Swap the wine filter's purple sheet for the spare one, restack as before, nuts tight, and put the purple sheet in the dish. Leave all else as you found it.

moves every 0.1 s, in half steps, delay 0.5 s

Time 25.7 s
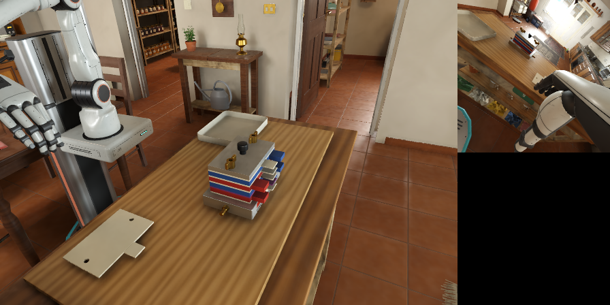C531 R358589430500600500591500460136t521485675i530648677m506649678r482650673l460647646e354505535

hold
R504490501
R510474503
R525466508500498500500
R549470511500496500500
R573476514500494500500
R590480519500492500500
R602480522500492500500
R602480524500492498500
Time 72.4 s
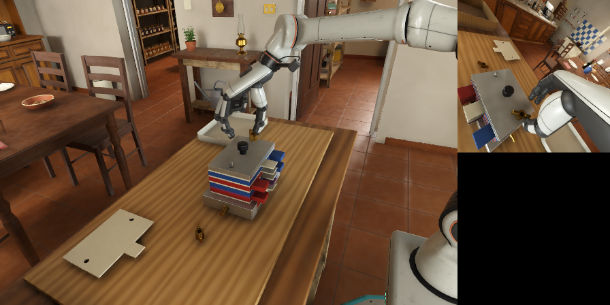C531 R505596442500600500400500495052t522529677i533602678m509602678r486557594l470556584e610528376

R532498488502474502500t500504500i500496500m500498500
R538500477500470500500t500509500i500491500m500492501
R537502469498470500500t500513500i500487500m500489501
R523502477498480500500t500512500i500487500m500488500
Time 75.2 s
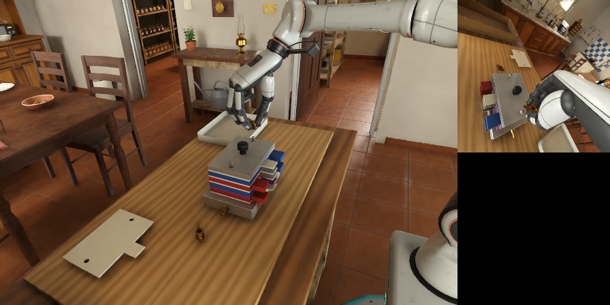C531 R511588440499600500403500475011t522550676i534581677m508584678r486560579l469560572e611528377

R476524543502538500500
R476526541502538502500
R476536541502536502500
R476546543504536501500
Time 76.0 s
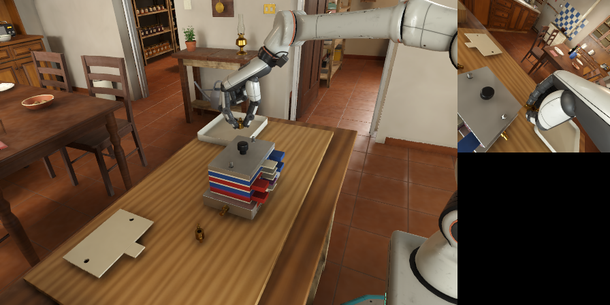C531 R503595454500600499402500521011t521550676i533581677m508584678r486561579l469560572e608528378

R481560534504530501500
R487552522504522501500
R494552511504512501500
R500552502
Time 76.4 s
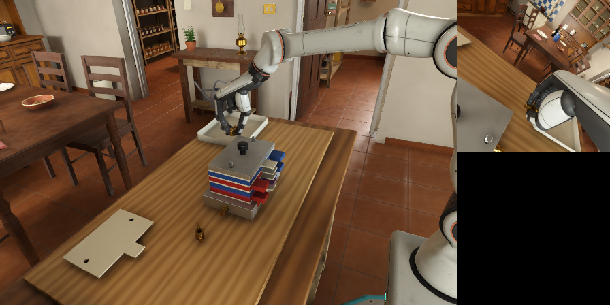C531 R497608465500600499414500550011t521550676i533581677m508584678r486561579l469560572e602531383

R502540498502500500500
R500524500t501513496i499494498m500493497
R502512498t500504499i500498499m500497499
R502504498t500499500i500501500m500501500
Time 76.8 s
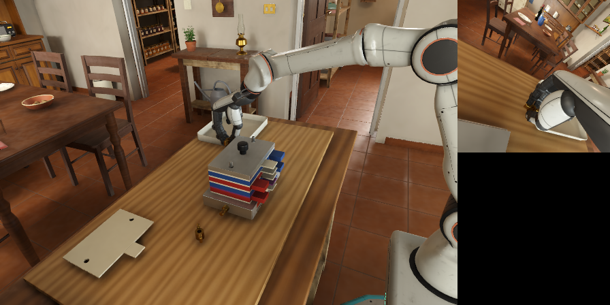C531 R493621472499600500426500567011t521550676i533581677m508584678r486561579l469560572e596534387

Rt500499500i500501500m500501500
Rt500499500i500502500m500502500
Rt500498500i500502500m500502500
Rt500495500i500508500m500506500r500499502l500499502
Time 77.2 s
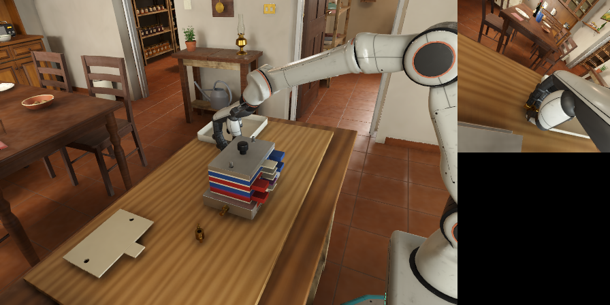C531 R492629472499600500426499567011t521550676i533581677m509584678r486561579l469560572e595535388

Rt500490500i500511500m500509500l500500504
Rt500492500m500507500r500497508l500498505
Ri500505501r500498506l501497508
Rl501498505
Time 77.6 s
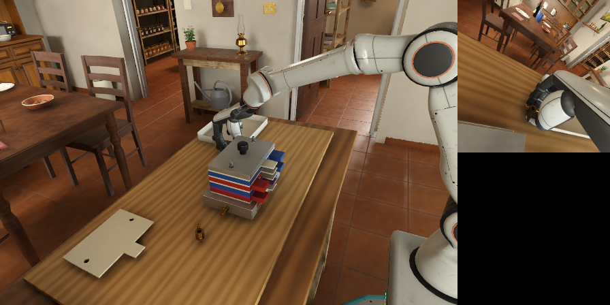C531 R492630472499600501426499567016t521548676i534583677m509586678r486561579l469560572e595535388

R502492500i500501500r500500503
R502472500r500500503l501500502
R502448498l501500502
R503428492r500500503l501500502
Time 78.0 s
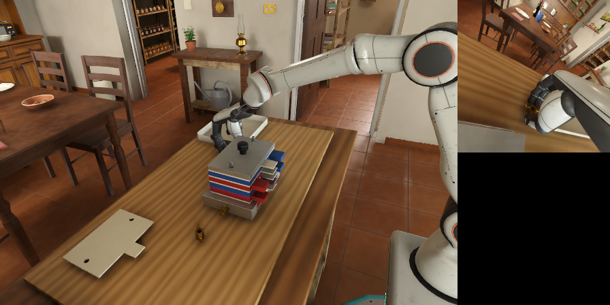C531 R492630472499600501426499567033t521539676i534593677m509594678r486559583l468559576e595535388

R504416482500498500500t500495500i500505500m500505500r500500503l500499502
R509408467500494500500
R513408453500492500500r500499502l501499501
R514410443500492500500
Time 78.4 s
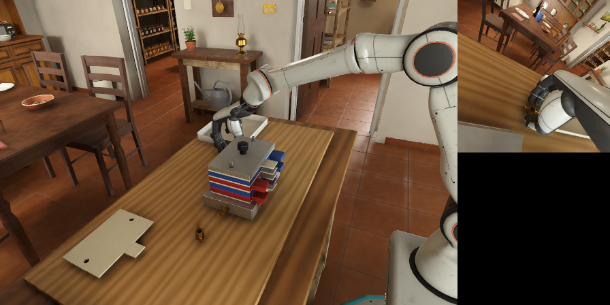C531 R493626472499600501426499567036t521538676i534595678m509595678r486558589l469556582e596534387

R516420431498490498500
R519438418498488498500
R523456406498486498500
R526466399498484500500
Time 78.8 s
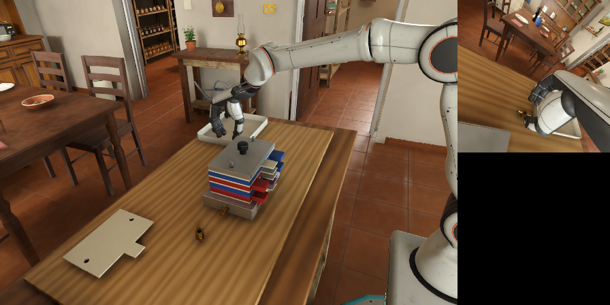C531 R493610468499600501425499566043t521535676i534599678m509599678r486558592l469556584e600531383

R526474399498484500500
R526480399496484497500
R520486410496486497500
R515494433498490498500
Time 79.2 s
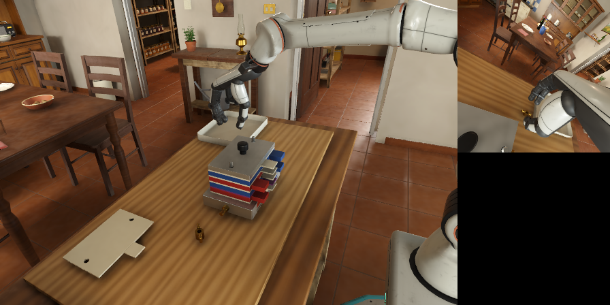C531 R497593453499600501420498560045t521533676i534600678m509600678r486557594l470555585e609528374

R512500457498494498500
R507502481
hold
R500500502
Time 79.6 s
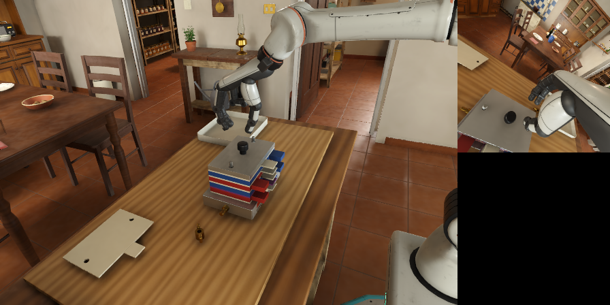C531 R502587431499600502414498550045t521533676i534600678m509600678r486557594l470555585e622525364

hold
hold
R502512498498500502500
R500524498
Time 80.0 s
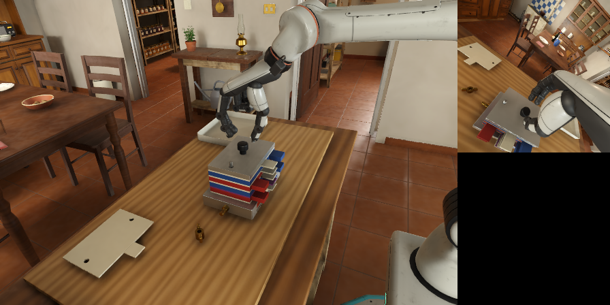C531 R505586421500600501411499546045t521533676i534600678m509600678r486557594l470555585e627525360

R500530500
R502532498t501503500i500498500m500497499
R502530498t501509500i500493500m500491499
R502524498t500512500i500489500m500488500
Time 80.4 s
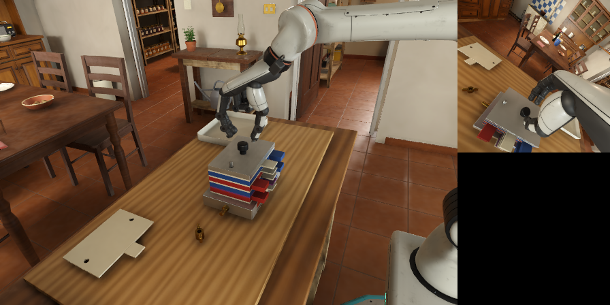C531 R504586421500600501411499546045t521533676i534600678m509600678r486557594l470555585e627525361

R502512500t500511500i500489500m500489500
Rt500506500m500495500
Rt501505498i499499499m500498498r500500499l500500499
Rt502516494i498496497m500493496r500500496l500500496
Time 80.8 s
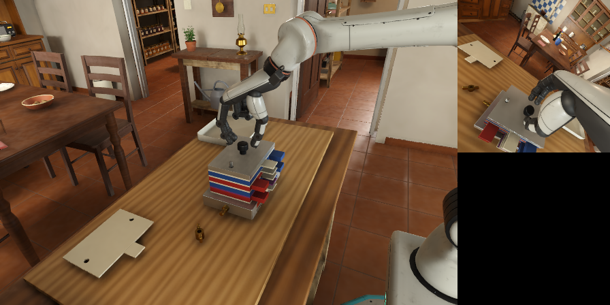C531 R504594421499600500411500546043t521535676i534599678m509598678r486557594l470555585e627525361

Rt502524491i498492496m500489494l501500496
R500498500t502522492r500500496l501501496
Rt502523492i499489497m499487495r500500496l501501496
Rt502525492m499486495r500500496
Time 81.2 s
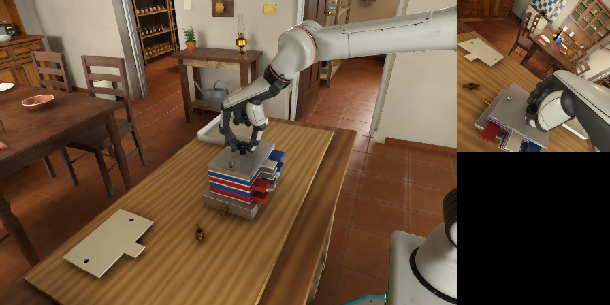C531 R504596421499600500411499546023t521544677i534588678m509589678r486557594l470555585e627525361

Rt503529490i498487497m499484494r500501496l500501497
Rt503528490i498489497m500485494r500501496l500501497
R502494500t503527490i498490497r499501496l500501497
R502478500t502523492i498492497m500488495r499501496l500501497
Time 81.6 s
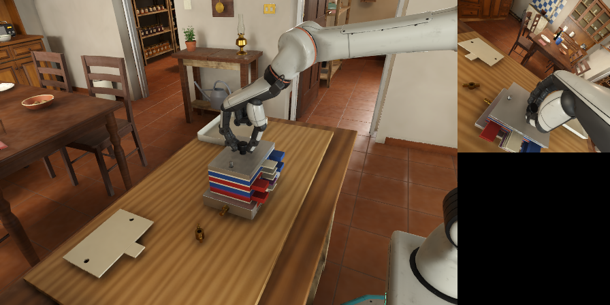C531 R504596421499600500411499546020t522547675i533587676m509589677r486557589l470556580e627525361

R500458502t502527490i498490496m499485494
R502436502500500500500t503531488i498488495m499483492r500502498l500501498
R505424505t503534486i498485495m499481492l500501499
R512430516i498486495r500502499
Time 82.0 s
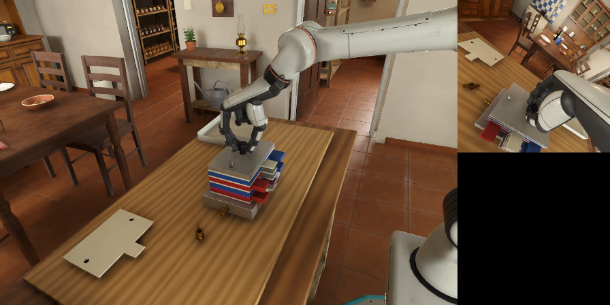C531 R504596421499600500411499546019t522547675i533586677m509589677r486557584l470557576e627525361

R520450529t503535486i497484495m499480491r499502499
R535476551m499479491
R549494571
R559504585
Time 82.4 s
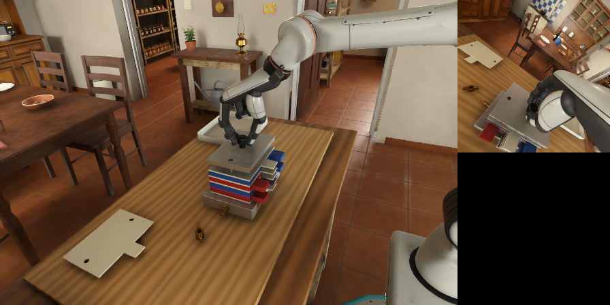C531 R504587421500600500411500546019t521547675i533586677m509589677r486559580l469559573e627525361

R563506587
R562508589
R561510587500500500500
R557526583
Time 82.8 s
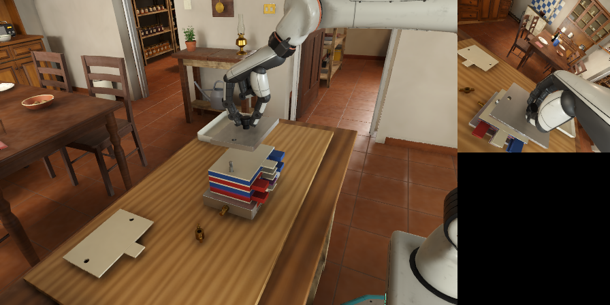C531 R510579429499600500411500546018t521548675i533586677m508589678r485561580l469559572e626525361

R551542572
R544562561
R539576554
R537582552
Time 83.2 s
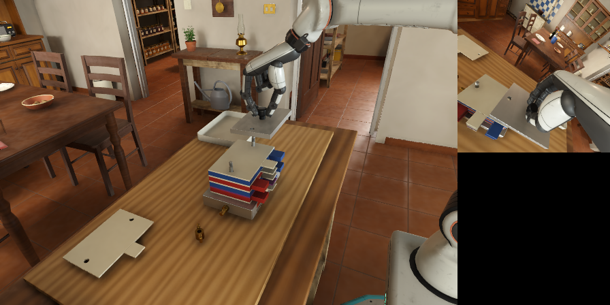C531 R523582449499600499411500546018t521548675i533586677m508589678r485561580l469559572e624525363

R536582549
R532578543
R526574534
R516562518
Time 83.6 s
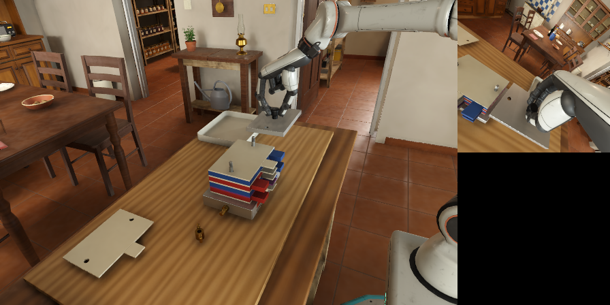C531 R532592463499600498411500545018t521548675i533586677m508589678r485561580l469559572e621525367

R506550503
R501532496
R501522496t502527491i498489496m500484493
R500510498t500509498i499496499m500494498
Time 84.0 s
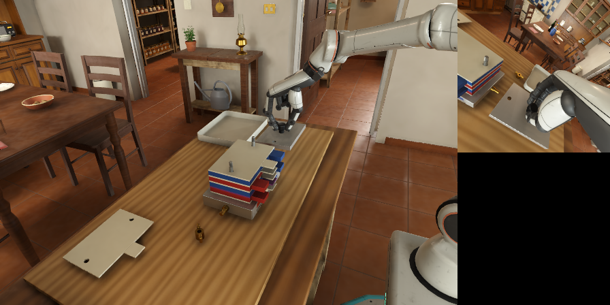C531 R541613475499600499411500546018t521548675i533586677m508589678r485561580l469559572e618527377

Rt500500499i500501500m500501500
Rt500500499i500502500m500502500
Rt500499499i500502500m500502500
R500502498t500499500i500503500m500502500
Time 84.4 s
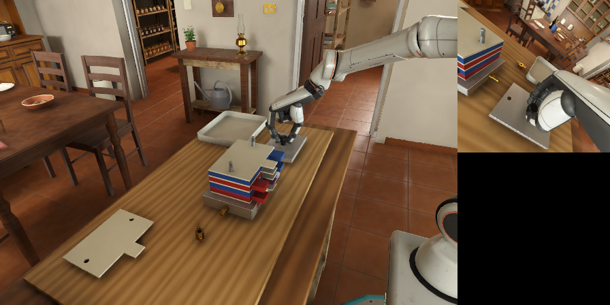C531 R542624477499600499411500546018t521548675i533586677m508589678r485561580l469559572e617527379

Rt500494500i500506500m500505500r500499502l500499502
Rt500488501i500511501m500510500r501496504l500499504
Rt500490501i500508501m500507500r500497508l501498504
R500498498t500495501i500505501r500499505l501498508
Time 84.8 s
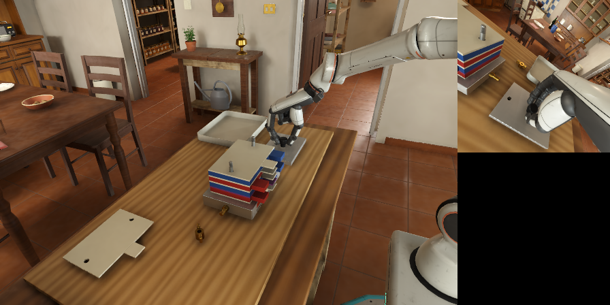C531 R542625477499600499411499546023t521545675i534587677m508591678r485561580l469559572e616527379

Rm501500500r500500504l501499505
Ri500501500r500500503l500500504
Rr500500503l501500502
Rr500500503l501500502
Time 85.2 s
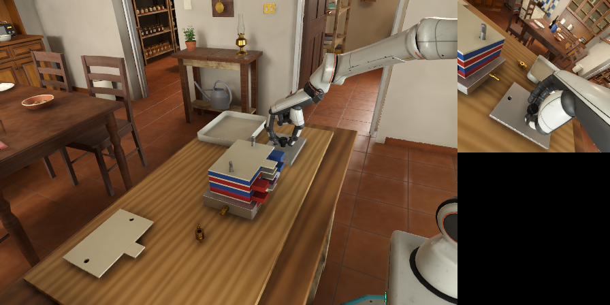C531 R542625477499600499411500546039t521536676i534596678m508598678r486558583l468558575e616527379

Rr500500503l501500502
R500490498r500500503l500499502
R500472498r500500503
R501450496
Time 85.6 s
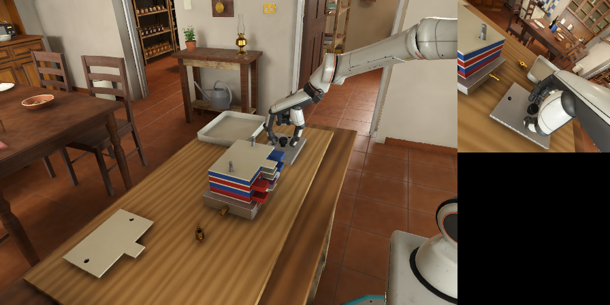C531 R542625477499600499411500546044t521534677i534599678m509600678r486557589l469557581e616527379

R497434492l501500500
R487430480500502502500
R475438462498502502500
R465446445496502501500
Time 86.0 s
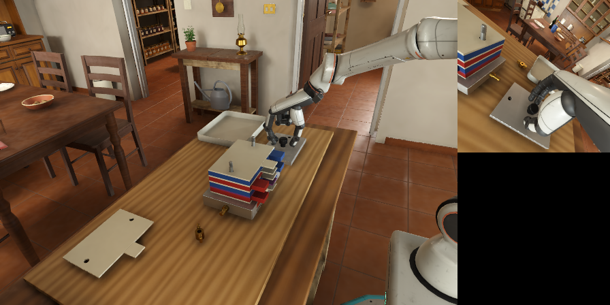C531 R542624477499600499411500546044t521534677i534599678m509600678r486557592l469556584e617527378

R457452433496504501500
R452454425496504501500
R450454424494504501500
R450454424494504501500
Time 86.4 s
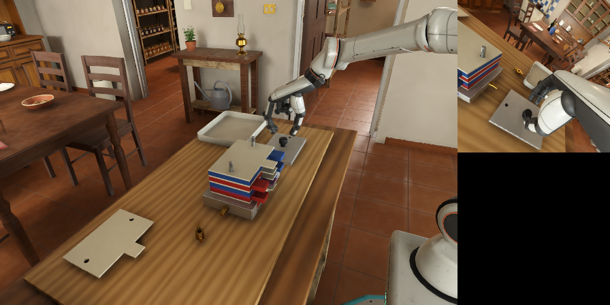C531 R539610473498600499412499547044t521534677i534599678m509600678r486557594l470556584e619526372

R452456427495502503500
R450462424495502503500
R448470422494504503500
R446486420494504503500
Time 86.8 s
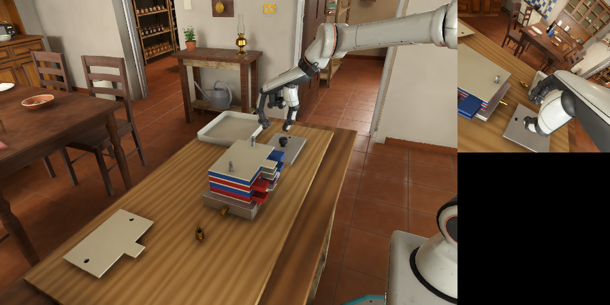C531 R530600458497600496413500549044t521534677i534599678m509600678r486557594l470556584e622525365

R448502420495504503500
R450518422495504503500
R452530425494502503500
R460530438494502503500
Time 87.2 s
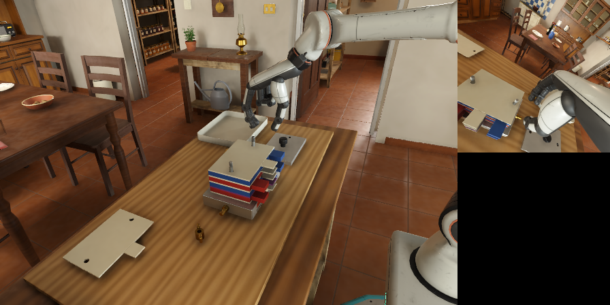C531 R520592444496600494414500551044t521534677i534599678m509600678r486557594l470556584e625525361

R472522456
R485512476
hold
hold
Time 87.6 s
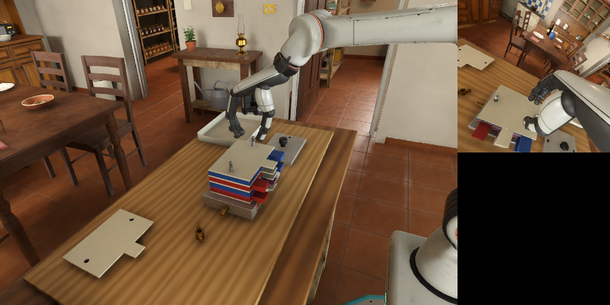C531 R508592426494599491416500555044t521534677i534599678m509600678r486557594l470556584e627525360

hold
hold
hold
hold
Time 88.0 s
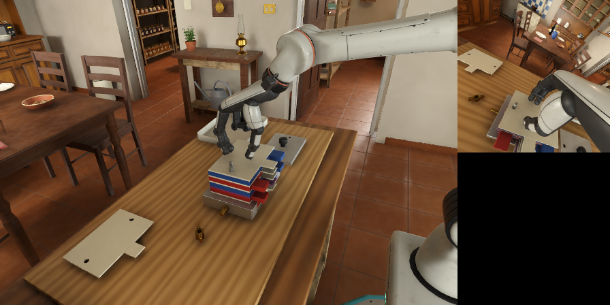C531 R501597415493599488417501555044t521534677i534599678m509600678r486557594l470556584e626525361

R502500502
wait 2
R502498500
hold
Rt500495501i500507502m500503500r500499501
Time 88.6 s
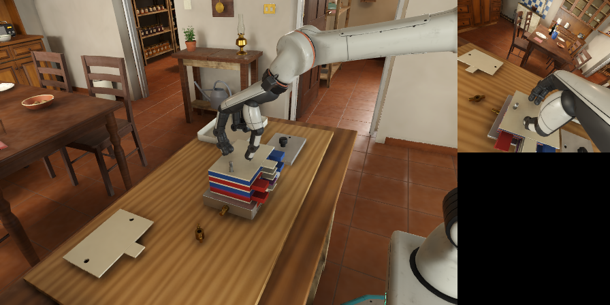C531 R501597415493599488417501555044t521534677i534599678m509600678r486557594l470556584e626525361

Rt500480503i499520503m499515502r500497516l501497507
Rt501467502i498537501m498527503r498510552l501500536
Rt501463499i496536498m497541500r495557575l496532565
Rt500469496i497524497m497532499r496589559l487581556
Ri498514497m498521497r499573525l489583525
Rr501541500l494553497
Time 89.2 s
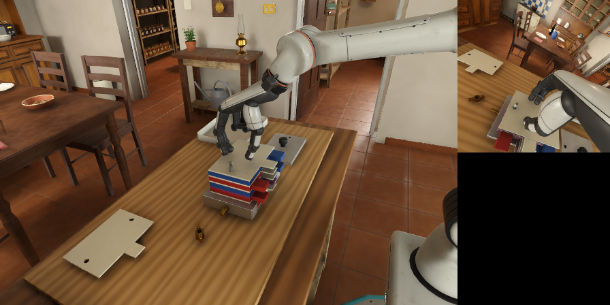C531 R501597416493599488417501555057t521527678i533608680m509604679r486555598l470555586e626525361

Ri500503499r500515497l500522491
Rl501510495
Rl501505497
Rr500501500
